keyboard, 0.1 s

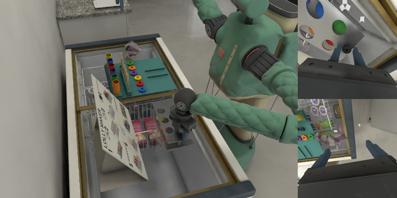R -189 633 1605, 0 100 0, -32 0 95, 110. L 138 840 699, 0 100 1, 64 0 -77, 36. Base. Camera 906, 0 67 74, 100 0 0

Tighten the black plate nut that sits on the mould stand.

L> a1 q11
